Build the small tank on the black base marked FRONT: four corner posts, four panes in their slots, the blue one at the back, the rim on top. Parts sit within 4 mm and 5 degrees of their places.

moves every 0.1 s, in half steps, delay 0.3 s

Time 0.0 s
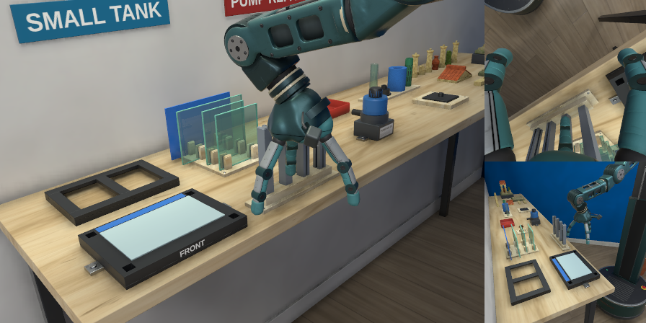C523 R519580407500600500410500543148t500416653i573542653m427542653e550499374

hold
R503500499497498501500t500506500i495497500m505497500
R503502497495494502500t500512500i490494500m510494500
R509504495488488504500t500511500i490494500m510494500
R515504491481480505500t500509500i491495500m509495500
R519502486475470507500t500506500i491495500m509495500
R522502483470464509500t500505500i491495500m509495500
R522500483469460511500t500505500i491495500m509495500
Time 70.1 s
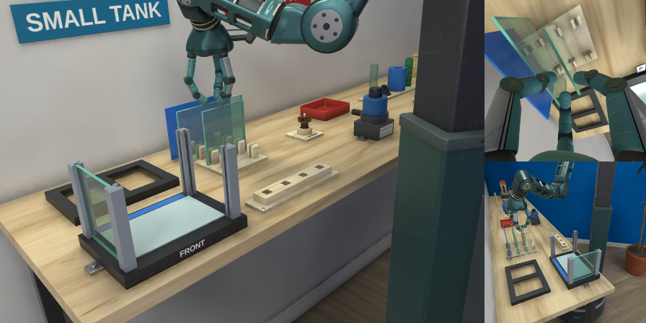C523 R484560485500600500472499404027t500478652i519511652m481511652e539522448

hold
R500502500
R501512498
R500526496
R500544496
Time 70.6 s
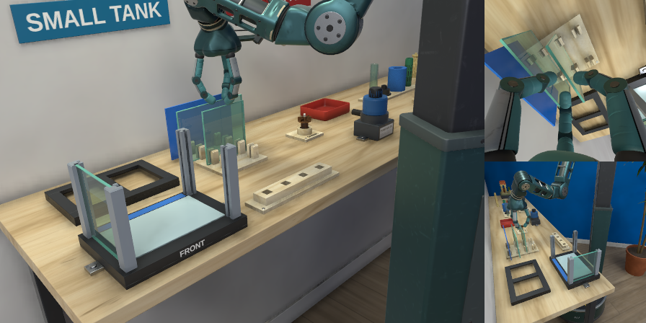C523 R485560486500600500469500405027t500478652i519511652m481511652e539522448

R499554497
R501560498
R500556500500500500500t500502500i498499500m502499500
R500546500t500503499i496498498m504497498
R500532500t500512495i484491492m516490492
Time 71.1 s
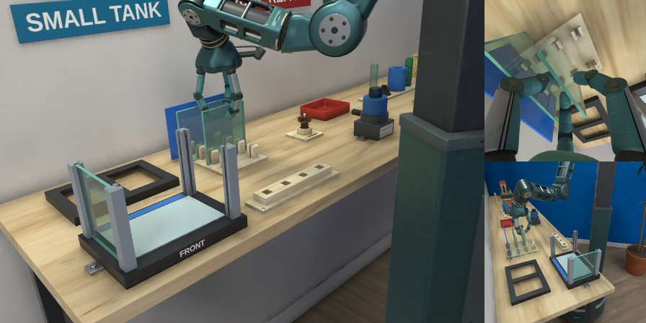C523 R485572485500600500469500405027t500478652i519511652m481511652e541523447

R501518498t500501500i499500500m501499500
Rt500508497i490494495m510494495
Rt500514493i482490488m517490488
Rt500516492i480488487m520489487
Rt500518489i474485480m524486480
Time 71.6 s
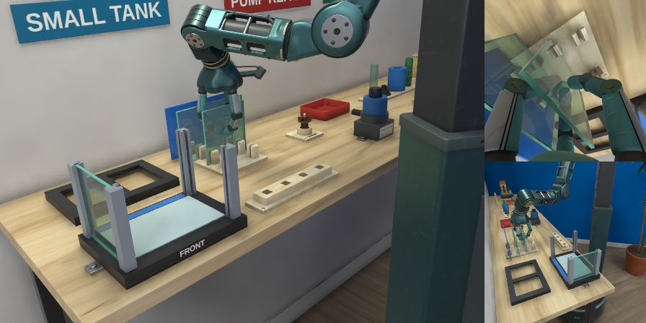C523 R485579485500600500469500405011t500484650i512507650m489506650e542524447

Rt500517489i472484477m525485478
hold
hold
R502482501
R500460500
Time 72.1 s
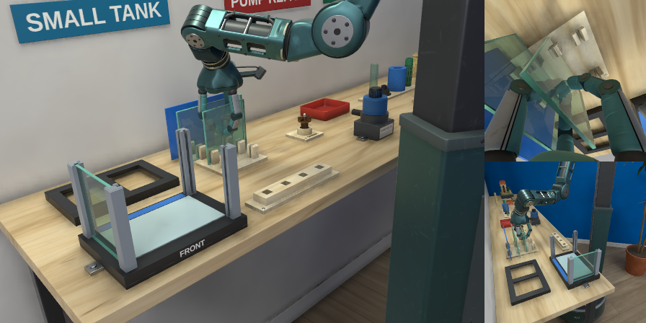C523 R485579485500600500469500405000t500494646i510506648m494503647e542524447

R499438497500496500500
R499428491500490500500
R499436480501478498500
R500454470501468498500
R497470464501464498500
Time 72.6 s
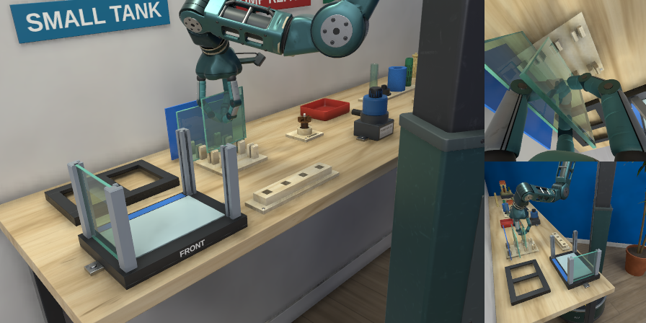C523 R485568484500600500472500404000t500494646i510506648m494503647e542524447

R497478464501462498500
R497482464501462498500
R497484464503462499500
R497486464502464501500
R497486464502462501500
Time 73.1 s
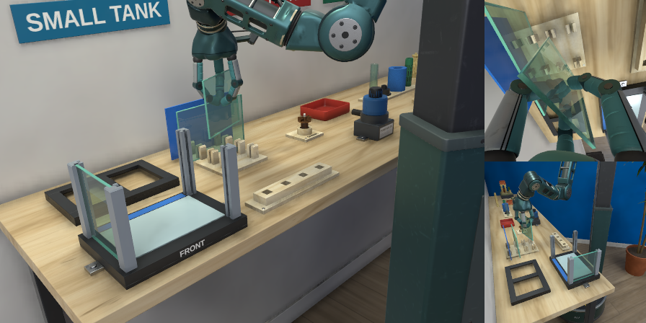C523 R485560476501600502503502400000t500494646i510506648m494503647e545525443

R498486462501462498500
R498486462501462498500
R498488462502464501500
R497486460502464501500
R496486457502462501500
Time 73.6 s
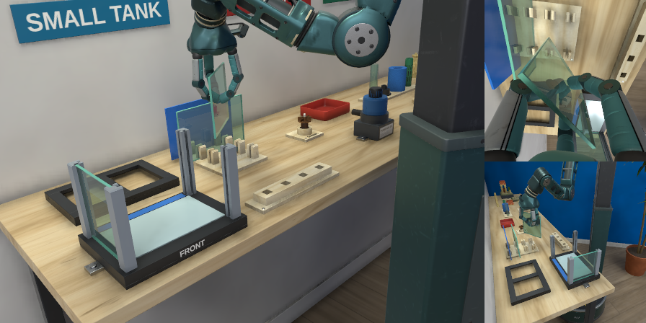C523 R484556466501600504537503407000t500494646i510506648m494503647e549527439

R497484455500462500500
R496484451500462500500
R495482448502462501500
R498480443502462501500
R498478436502464501500
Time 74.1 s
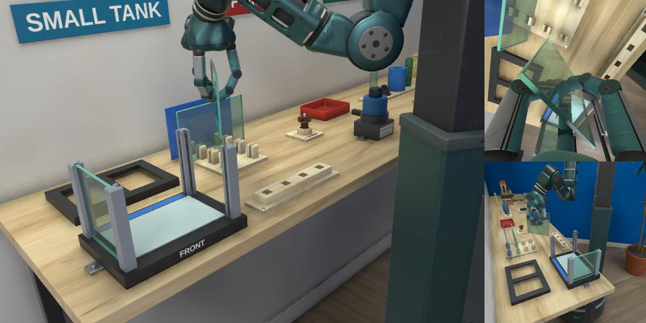C523 R483552455499600506566505425000t500494646i510506648m494503647e553528436

R496474425500464500500
R494472415500464500500
R492470410499466502500
R494472411499468502500
R496480431500476500500
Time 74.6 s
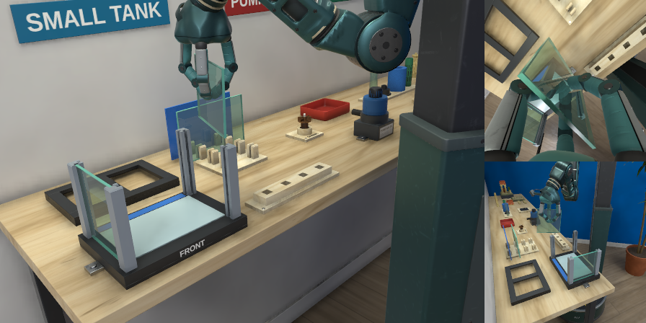C523 R482546437496600507587507451000t500494646i510506648m494503647e553528432

R498492454500484500500
R498500478500492500500
hold
hold
hold
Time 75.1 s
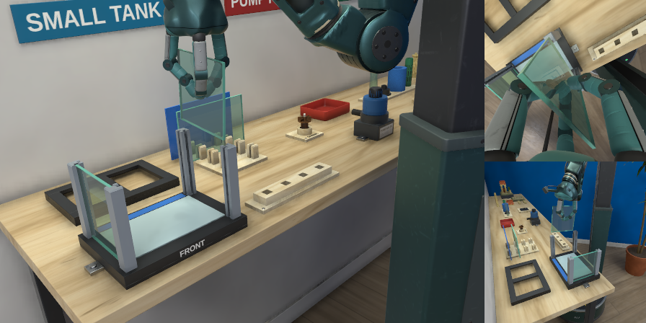C523 R481542421494600507595507469000t500494646i510506648m494503647e550527427

R500500500496502498500
R503504499495504496500
R503508499
R500512500
R501512498
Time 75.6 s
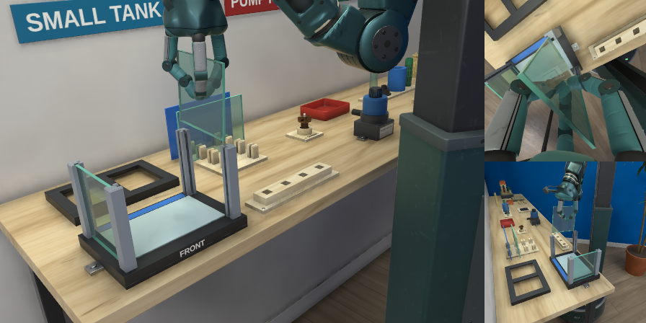C523 R481542421496600505595506468000t500494646i510506648m494503647e550527428

R503508497
R503504497
R503504499498500499500
R499506502495500496500
R496508505492500494500
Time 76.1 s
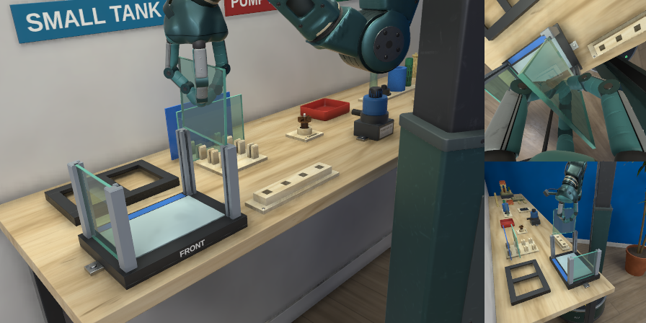C523 R482545420496600504594505468000t500494646i510506648m494503647e551527428

R492514508492500494500
R494518508492500492500
R496512505
R499504502
hold
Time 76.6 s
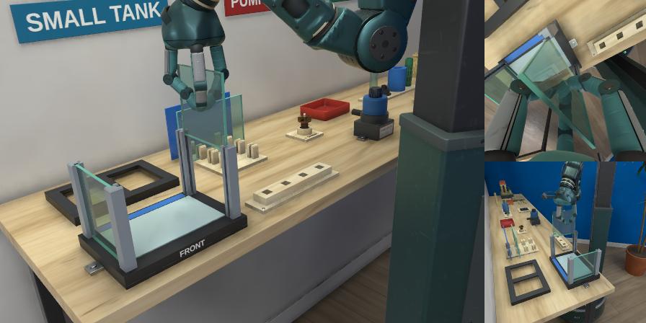C523 R481548421501600498595498468000t500494646i510506648m494503647e550527429

hold
R500516500
R500534500
R500554500
R500566500
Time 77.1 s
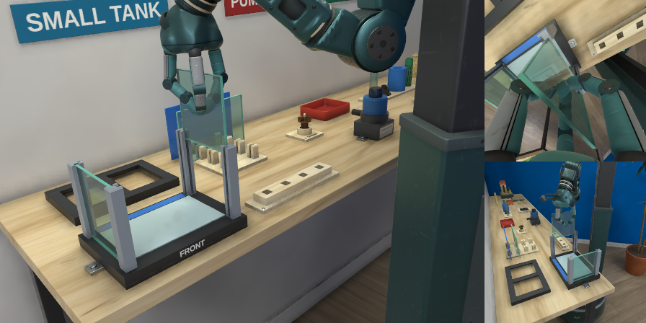C523 R481550421502600498595497468000t500494646i510506648m494503647e550527430

R500572500
R502572501
R502564501
R500552500
R500536500
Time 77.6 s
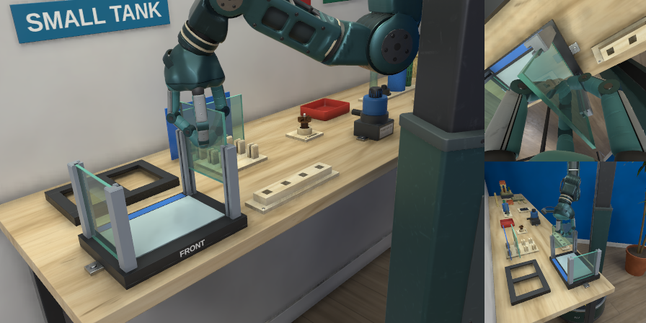C523 R481567421502600498595497468000t500494646i510506648m494503647e557529431

R500524500
R500514500
R501508498
hold
hold
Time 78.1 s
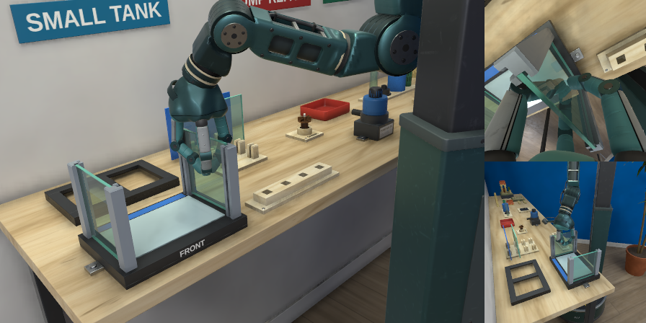C523 R480576421502600498595497468000t500494646i510506648m494503647e559530432

hold
R500502500t500513491i474485480m522488482
Rt500502498i487492492m509495493
Rt500489504i503502502m493504503
Rt500485506i509505504m487508505
Rt500484506i511506504m485509506
Rt500491503
Rt500498501i503502501m496502501
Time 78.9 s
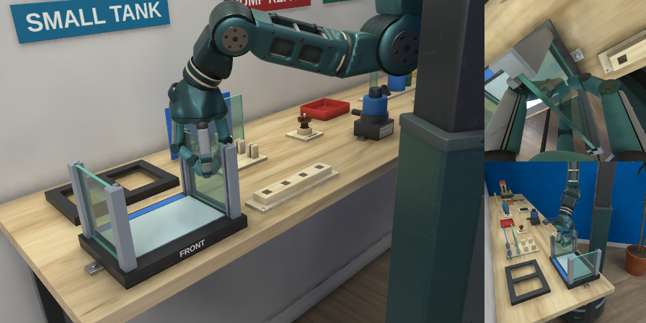C523 R481576421502600498595498468006t500488648i511507649m492505648e559530432

Rt500501500
R500498500
hold
R499488502m501500500
R499472502
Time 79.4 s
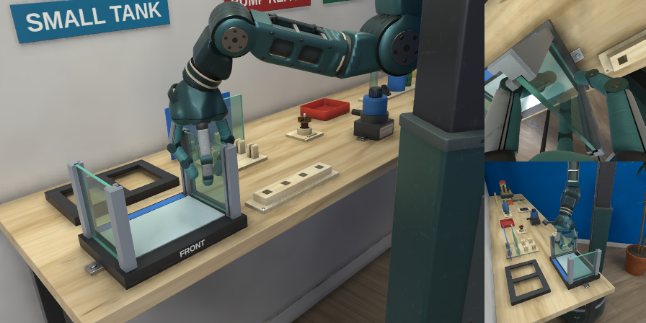C523 R481577421502600498595497468029t500477653i520512653m480512652e559530432

R496448505
R491424511
R482414527500502500500
R470414546500504500500
R457434562500506500500
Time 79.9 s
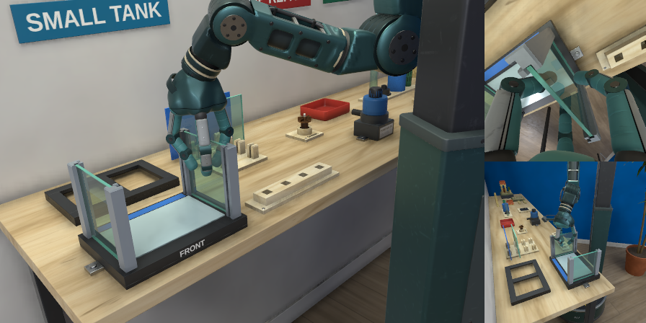C523 R480569422502600498595498468028t500477653i520511653m481511652e557529431

R446458577501508498500
R443484587501508498500
R442500593502508501500
R450510594502510501500
R461514599501514503500
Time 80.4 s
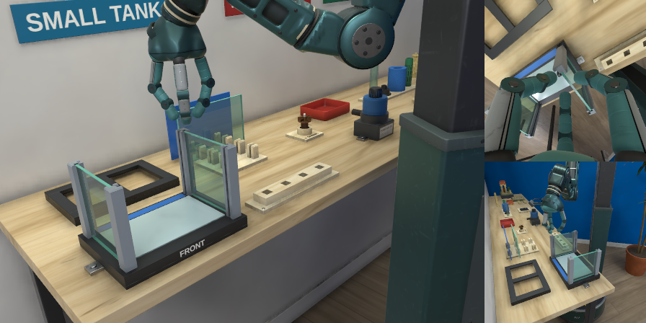C523 R470552437502600498593497463028t500478653i520511653m481511652e542524435

R477516603501516503500
R493516605502518501500
R510514606502522501500
R524512605502524501500
R537514600502524501500
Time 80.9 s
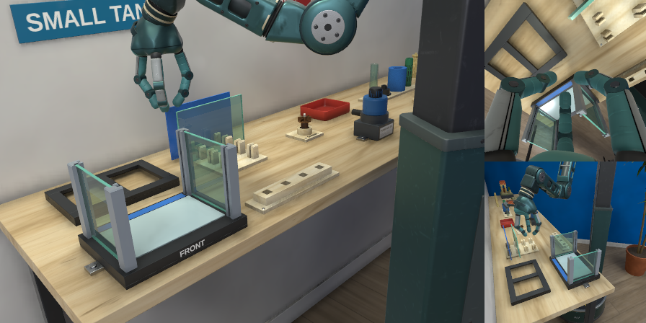C523 R459555463501600498588498453028t500478653i520511653m481511652e534520444

R546514597504524502500
R551514592504522502500
R548512589502522501500
R539510574502520501500
R527506555502514501500
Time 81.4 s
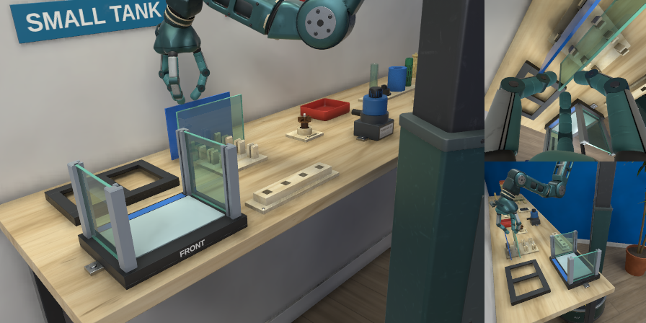C523 R468559489500600499576499435028t500478653i520511653m481511652e538521453

R515504532503508499500
hold
R502500501
hold
hold
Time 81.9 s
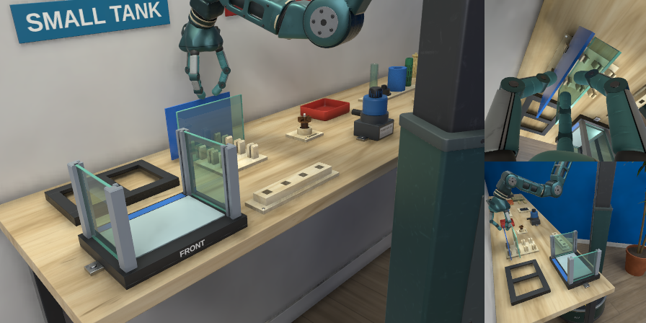C523 R475561504500600500567500426028t500478653i520511653m481511652e540521457

R500512500
R498528499
R499544497
R501552498
R501558498
